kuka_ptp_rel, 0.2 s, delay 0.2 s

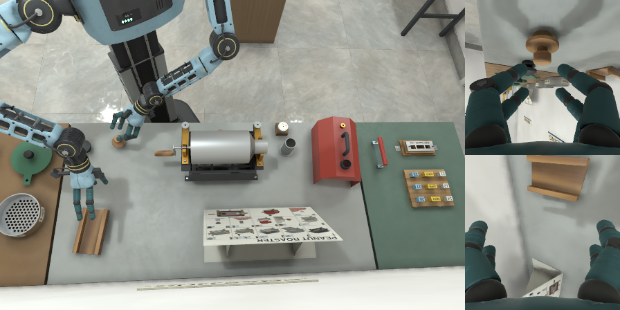R joints 41 85 -78 122 29 -54 -86, 423 -397 1021, 47 -22 -85, -73 45 -52, 112, tips 19 -76 126, 19 75 126, -19 75 126, -19 -76 126. L joints 34 3 -107 81 20 -21 -73, 193 -226 903, -2 -77 -64, 100 -2 0, 38, tips 19 27 131, 19 -27 132, -19 -27 131, -19 27 131. Torso joints 912. Base. Camera 803 -208 2026, -25 25 -93, 55 83 8

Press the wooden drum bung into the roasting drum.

R: PTP_REL {A1 0.01, A2 -0.05, A3 0.01, A4 0.06, A5 -0.03, A6 -0.12, A7 0.03}
L: PTP_REL {A1 -0.66, A2 -3.54, A3 -1.00, A4 -5.77, A5 1.04, A6 2.35, A7 -0.27}
L: GRIP(37.7)
